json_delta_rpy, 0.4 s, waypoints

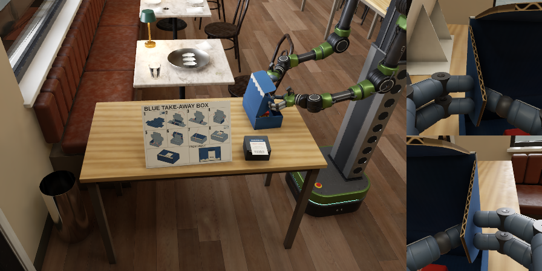R 618 -110 161, 96 15 -22, 16 -99 3, 0, tips 0 -11 128, 12 7 130, -12 5 127. L 620 105 162, 96 -16 -23, -17 -98 -3, 0, tips 0 10 129, 12 -9 130, -12 -6 128. Base. Camera 1270 1470 1173, -17 -74 -65, -98 20 3

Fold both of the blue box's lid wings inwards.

{"right": {"position": {"x": -36.0, "y": 1.2, "z": -46.0}, "rotation": {"roll": -5.1, "pitch": -10.1, "yaw": 0.7}, "thumb": {"thumb_x": 0.0, "thumb_y": 11.6, "thumb_z": -8.8}, "index": {"index_x": 0.0, "index_y": -18.0, "index_z": -10.0}, "middle": {"middle_x": 0.0, "middle_y": -2.8, "middle_z": -0.8}}, "left": {"position": {"x": -35.8, "y": -1.4, "z": -46.3}, "rotation": {"roll": 4.9, "pitch": -10.1, "yaw": -0.5}, "thumb": {"thumb_x": 0.0, "thumb_y": -12.6, "thumb_z": -9.4}, "index": {"index_x": 0.0, "index_y": 17.5, "index_z": -11.5}, "middle": {"middle_x": 0.0, "middle_y": 2.8, "middle_z": -1.3}}, "base": {"forward": -0.1, "left": 0.2, "turn_left": 0.0}}
